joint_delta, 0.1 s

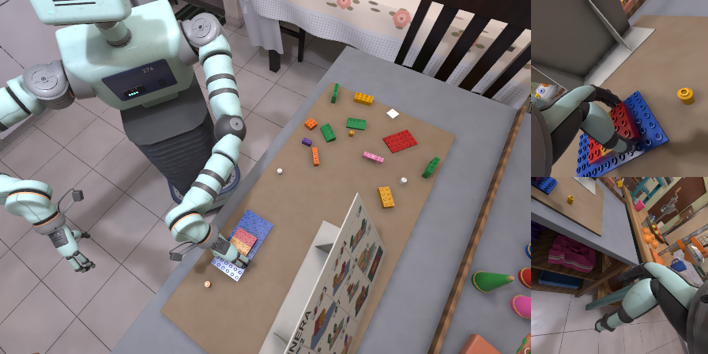R joints 79 89 -67 121 79 -70 82, 544 -290 90, 0 0 -100, 100 0 0, 76, tips 12 -5 104, 17 84 105, 3 84 105. L joints 86 13 -45 49 57 -115 124, 702 65 33, 2 -1 -100, -72 -70 -1, 62, tips 4 -2 103, 19 -75 105, 5 -78 104. Torso joints 147. Base. Camera 877 150 819, -43 11 -90, 37 93 -6

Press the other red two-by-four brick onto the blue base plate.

R499500500501499501501501t500500500i500500500m500500500 L500501504506503492503507t502504499i499495500m500495500
